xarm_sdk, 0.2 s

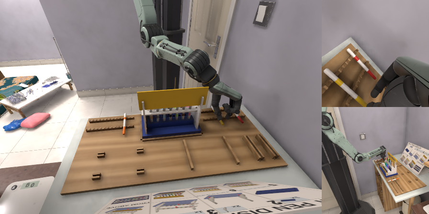R -11 636 65, 8 27 -96, -89 45 5, 3, tips 19 41 149, 21 73 151, 8 52 89, -13 48 80. Base. Camera 453 913 489, -39 -68 -62, -86 51 -1
arm.set_servo_cartesian([-11.3, 635.7, 64.9, 176.9, 15.9, -117.9])
arm.set_gripper_position(20)
arm.move_thumb(19.2, 40.7, 148.8)
arm.move_index(21.5, 72.9, 150.6)
arm.move_middle(8.3, 52.2, 89.3)
arm.move_ring(-13.2, 48.4, 79.7)
base.move(0.0, 0.0, 0.0)

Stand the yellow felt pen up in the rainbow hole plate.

arm.set_servo_cartesian([-12.0, 635.2, 61.9, 176.6, 15.7, -117.7])
arm.set_gripper_position(24)
arm.move_thumb(19.2, 40.5, 148.3)
arm.move_middle(8.3, 52.2, 89.4)
arm.move_ring(-13.2, 48.4, 79.8)
base.move(0.0, -0.1, 0.0)
